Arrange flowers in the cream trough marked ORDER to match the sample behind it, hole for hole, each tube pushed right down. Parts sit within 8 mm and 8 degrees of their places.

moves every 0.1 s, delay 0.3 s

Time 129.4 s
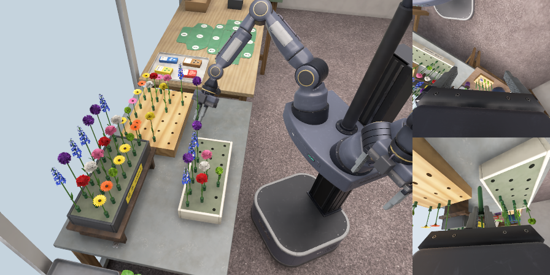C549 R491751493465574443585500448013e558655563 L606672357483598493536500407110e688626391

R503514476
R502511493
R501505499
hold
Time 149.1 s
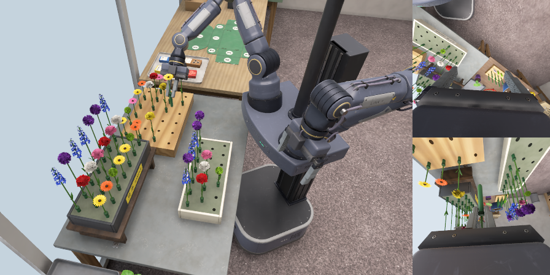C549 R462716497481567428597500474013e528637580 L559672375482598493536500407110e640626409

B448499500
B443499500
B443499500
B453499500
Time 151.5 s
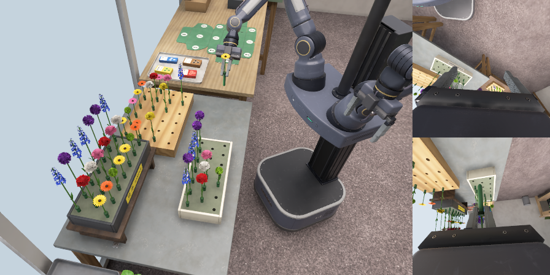C549 R521716533481567428597500474013e587637616 L618672412483598493536500407110e699626446

R500504486500499500500
R500508472500497500500
R499512461500496500500
R498515453500496500500
R498516450500496500500
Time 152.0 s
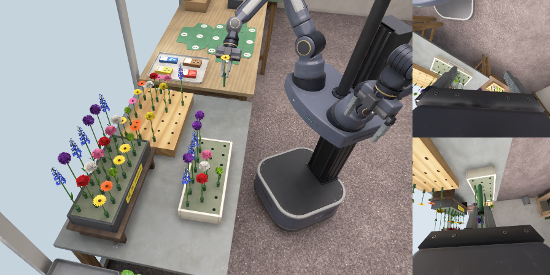C549 R521717531481567428597500475013e585638616 L618672412483598493536500407110e699626446

R499517447500496500500
R500517447500497500500
R500516449500498501500
R500517448500498501500
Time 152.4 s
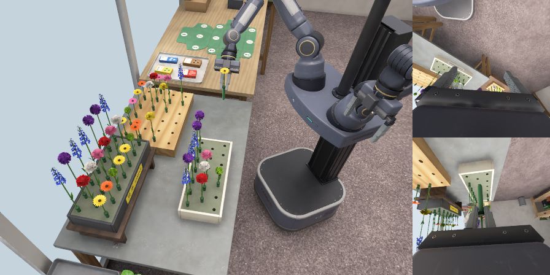C549 R520722513486567427598500480013e571643608 L618672412483598493536500407110e699626446

R500517448500498501500
R500517449
R501518448
R501519448500500500500
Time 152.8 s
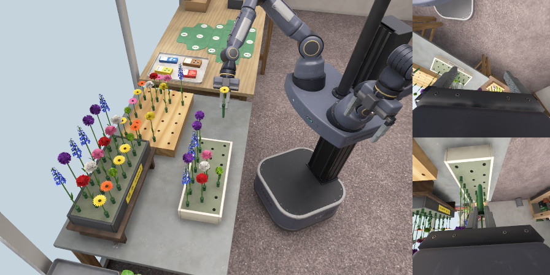C549 R519730491489567427599500485013e557648592 L618672411483598493536500407110e699626446

R499519450
R498519451500501500500
R497520450500502500500
R496521451
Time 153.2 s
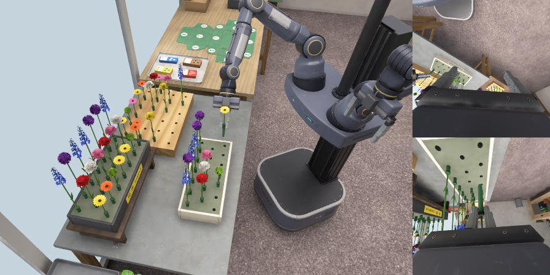C549 R519738469490567427599500486013e549654572 L618672411483598493536500407110e700627446

R494524457499502501500
R495526465
R496522479500502500500
R498516491
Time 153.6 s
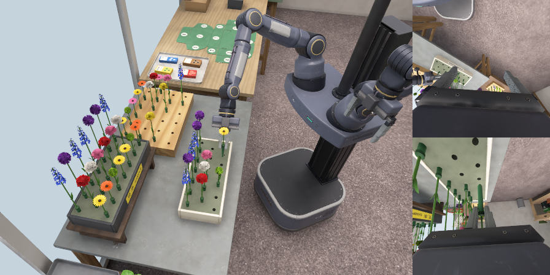C549 R517747448489567427599500485013e546662552 L618672411483598493536500407110e700627446

R499508499
hold
hold
hold
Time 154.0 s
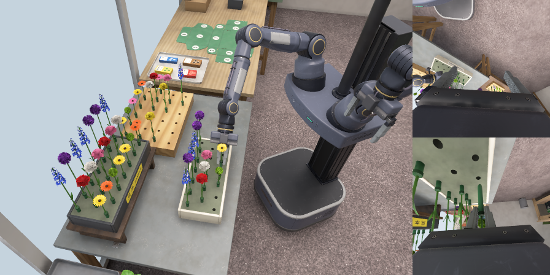C549 R516756437487567427598500483013e546671541 L618672411483598493536500407110e700627446

hold
hold
R500499502
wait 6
R500502500
R500506499500500501500
R500514500
